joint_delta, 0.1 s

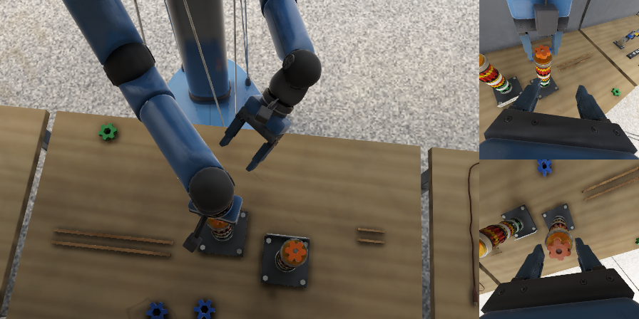R joints -32 36 71 0 -107 -131, 553 75 255, 0 -1 -100, -30 -95 0, 61. L joints 8 -19 131 40 -78 130, 427 123 289, 55 -56 -62, -71 -70 0, 69. Torso joints 833. Base. Camera 733 128 1220, -30 0 -95, 2 100 -1

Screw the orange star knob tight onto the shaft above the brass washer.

R500500499500501501460 B500500500
